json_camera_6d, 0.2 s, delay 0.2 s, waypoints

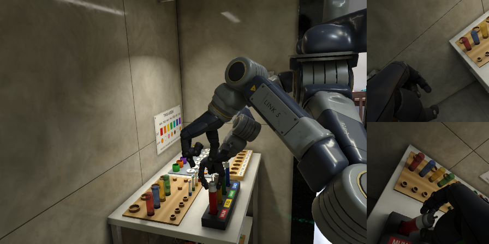R 97 214 874, 6 97 23, -85 -7 52, 22, tips 9 28 124, 24 63 125, 7 66 125, -10 43 56, -22 42 51. L 42 100 633, 6 97 22, 93 3 -37, 14, tips 15 -27 124, 15 -67 126, 6 -44 74, -10 -40 66, -21 -39 60. Base. Camera 545, -6 -97 -23
{"right": {"position": [0.097, 0.214, 0.874], "rotation": [-0.519, 0.223, -0.825, -0.853, -0.069, 0.518], "gripper": 0.022, "thumb": [0.009, 0.028, 0.124], "index": [0.024, 0.063, 0.125], "middle": [0.007, 0.066, 0.125], "ring": [-0.010, 0.043, 0.056], "little": [-0.022, 0.042, 0.051]}, "left": {"position": [0.042, 0.100, 0.633], "rotation": [0.368, -0.231, 0.901, 0.928, 0.029, -0.372], "gripper": 0.014, "thumb": [0.015, -0.027, 0.124], "index": [0.015, -0.067, 0.126], "middle": [0.006, -0.044, 0.074], "ring": [-0.010, -0.040, 0.066], "little": [-0.021, -0.039, 0.060]}, "base": [0.000, 0.000, 0.000]}

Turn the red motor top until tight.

{"right": {"position": [0.098, 0.184, 0.876], "rotation": [-0.522, 0.223, -0.823, -0.851, -0.069, 0.521], "gripper": 0.046, "thumb": [0.012, 0.015, 0.124], "index": [0.024, 0.078, 0.125], "middle": [0.007, 0.078, 0.125], "ring": [-0.010, 0.041, 0.060], "little": [-0.021, 0.041, 0.054]}, "left": {"position": [0.042, 0.100, 0.633], "rotation": [0.368, -0.230, 0.901, 0.928, 0.029, -0.372], "gripper": 0.014, "thumb": [0.015, -0.026, 0.124], "index": [0.015, -0.067, 0.126], "middle": [0.006, -0.044, 0.074], "ring": [-0.010, -0.040, 0.066], "little": [-0.021, -0.039, 0.060]}, "base": [0.000, 0.000, 0.000]}
